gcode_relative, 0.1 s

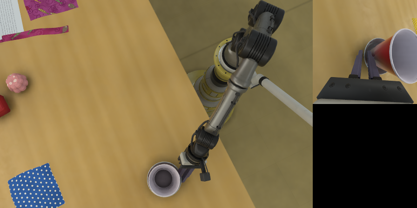R 420 325 34, 48 36 -80, 85 -41 33, 14. Camera 475 240 1125, -9 -17 -98, -90 43 0

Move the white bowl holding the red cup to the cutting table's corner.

G91 G1 X-0.3 Y-0.8 Z1.2 A0.0 B0.0 C0.0 S19.0
